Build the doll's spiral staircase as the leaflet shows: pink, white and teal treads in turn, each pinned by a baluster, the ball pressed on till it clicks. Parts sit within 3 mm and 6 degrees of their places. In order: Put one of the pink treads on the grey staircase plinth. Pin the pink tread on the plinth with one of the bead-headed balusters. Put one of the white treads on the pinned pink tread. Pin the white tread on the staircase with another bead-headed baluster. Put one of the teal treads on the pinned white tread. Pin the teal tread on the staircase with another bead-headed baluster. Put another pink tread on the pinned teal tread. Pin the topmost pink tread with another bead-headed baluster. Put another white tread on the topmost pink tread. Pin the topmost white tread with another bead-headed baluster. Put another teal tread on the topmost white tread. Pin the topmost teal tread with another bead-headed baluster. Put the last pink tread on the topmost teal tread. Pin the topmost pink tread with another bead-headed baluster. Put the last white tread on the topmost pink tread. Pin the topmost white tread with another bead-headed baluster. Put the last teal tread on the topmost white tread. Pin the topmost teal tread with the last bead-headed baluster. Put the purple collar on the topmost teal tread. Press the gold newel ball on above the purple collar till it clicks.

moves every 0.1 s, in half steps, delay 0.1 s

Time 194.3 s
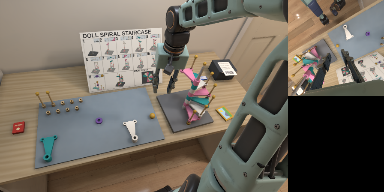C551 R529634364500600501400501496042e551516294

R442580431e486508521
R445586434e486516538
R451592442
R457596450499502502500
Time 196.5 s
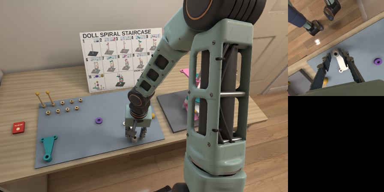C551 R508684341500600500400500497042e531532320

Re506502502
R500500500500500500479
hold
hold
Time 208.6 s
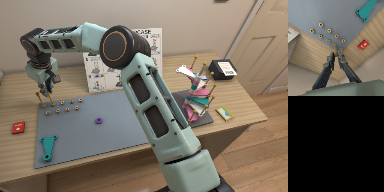C551 R409665380481598508461500408013e495569333

R500500500500500500496
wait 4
R500486500
R504470501
R518448503500502500500e523470500
R537434508500504500500e539456500
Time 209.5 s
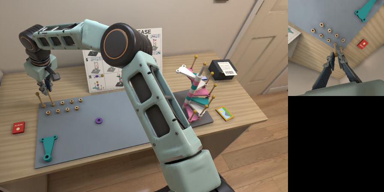C551 R410660380481598508460500408013e496567333

R569432514500508500500e562440500
R595438517498510499500
R611448519498512499500
R615456520498512499500
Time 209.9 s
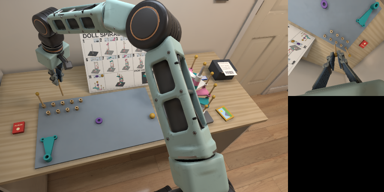C551 R427646383481598510454501411013e509554332

R615458520499512498500
R617458520497514497500
R616458522498514499500e580462478
R618458523498512499500
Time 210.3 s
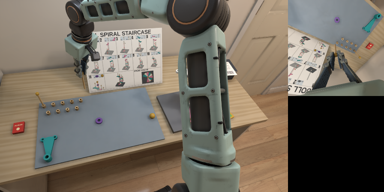C551 R452637387482598512446500416013e527541328

R619458521498512499500
R617458520499512498500
R618458523499514498500
R614460522498514499500e556478467
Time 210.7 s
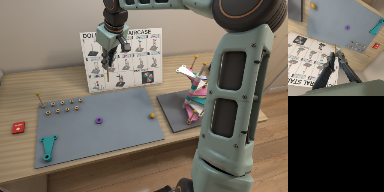C551 R479627391484598513438500422013e543533320

R614460522500512500500e556482467
R616458522501512498500e550484468
R614458522498514499500
R616460522498514499500
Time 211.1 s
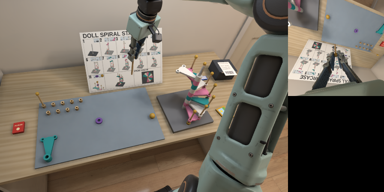C551 R504618395485598515430500428013e556528312

R616460522501512498500
R617458520501512498500
R615460520500514500500
R618460523500514500500e534508490
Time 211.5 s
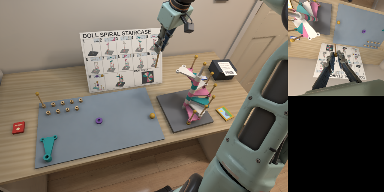C551 R530609399486598516424500435013e563526306

R610464521499512498500e532514496
R601472518499512498500
R577486514501510498500
R555498510
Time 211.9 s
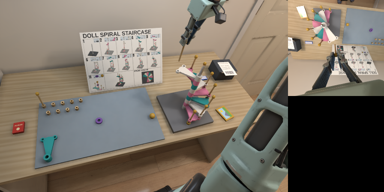C551 R553601403488598517418500443013e570529305

R528508505500502500500
R508512502
hold
R498502499
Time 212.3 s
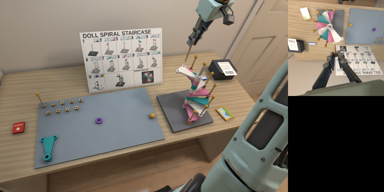C551 R558603404488598517417499444013e573530305

hold
hold
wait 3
R500510500
R502520499
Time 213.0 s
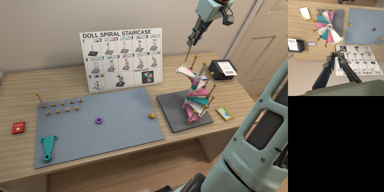C551 R558603404488598517417500444013e573530305

R502524499
R501522498
R500520500
R502520501
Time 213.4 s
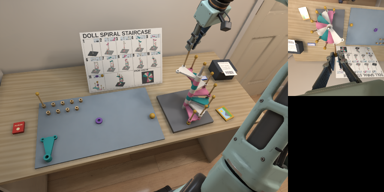C551 R558608404488598517417500444013e573531306

R500522500
R498524499
R500524500
R500522500
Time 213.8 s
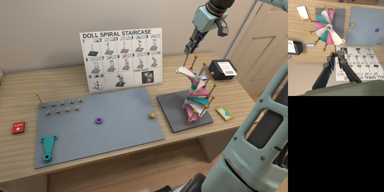C551 R558613404488598517417500444013e574532306

R500516500
R500510500
R500506500
hold
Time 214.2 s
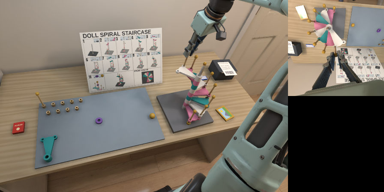C551 R559616404488598517417500444013e574532307

hold
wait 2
R500500500500500500515
hold
hold
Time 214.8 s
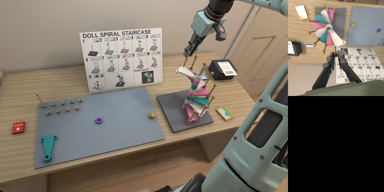C551 R559617404488598517417500444016e574532307

hold
hold
hold
R500492500
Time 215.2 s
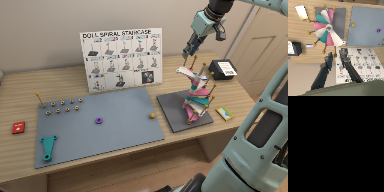C551 R559617404488598517417500444028e574532307

R500480500
R497460497500502500500
R489438493499504498500e488484489
R470436482497510497514
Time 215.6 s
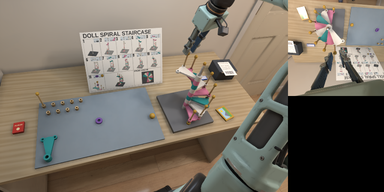C551 R558610404488598517417500445028e573531306

R447456467495518497500
R422488451491526496500
R407520443489530495500
R406540440487532495500
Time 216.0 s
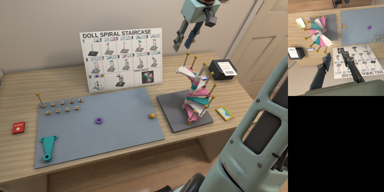C551 R544603395494599514409500459042e565524301

R409548439488532497500
R407552438490532499500e462490496
R408550441492530500500e467494502
R408552441492530500500e464494505
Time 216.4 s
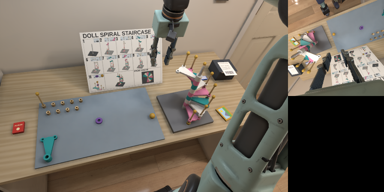C551 R524614382499600507402500482042e554519299

R407552438494532500500e461496506
R409550437494532500500e463498507
R407550436496532501500e462502511
R409552439496532501500
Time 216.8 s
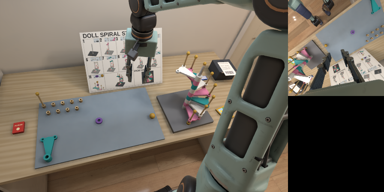C551 R503626369501600503400501507042e546518300

R410552439496532501500
R410550439498532501500
R409550437499532502500
R409550437499530502500
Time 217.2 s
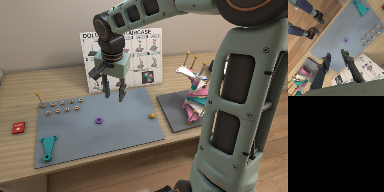C551 R482637355501600500405501531042e536520303

R409550437499530502500e445516519
R409552437499532502500e441520520
R411552437499534502500e432522515
R409550437499532502500e426526507
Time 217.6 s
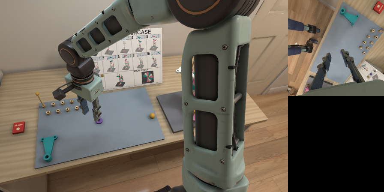C551 R462649342501600500415501553042e522523307

R409550437500530500500e422530504
R411552437500532500500
R410552439501532502500
R414550440501530502500
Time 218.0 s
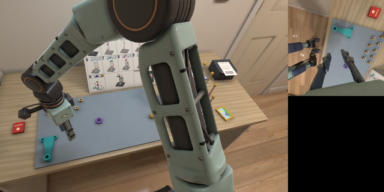C551 R442661328501600500430501572042e504530309

R420550444499528502500
R435548456500524500500e437538490
R456542470502516501500e454532494
R475532483501508502500
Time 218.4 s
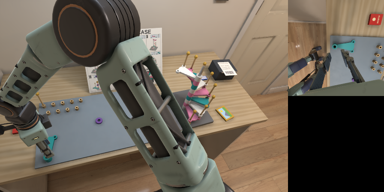C551 R425672317501600500446501584042e487539306

R491522494
R498512499
hold
hold
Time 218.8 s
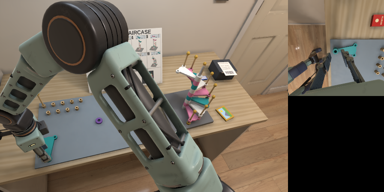C551 R423676316500600500448500585042e483543306

hold
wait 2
R500508500
R501520498500502500500
R501530498
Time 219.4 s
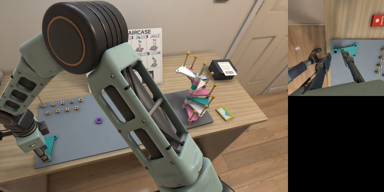C551 R423677316500600500448500585042e482543306

R500532500
R500524500
R500514500
R500506500
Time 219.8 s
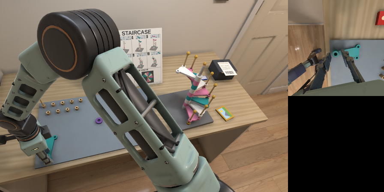C551 R423683315500600500448500586042e479547306

hold
hold
R500500500500500500479
hold
hold
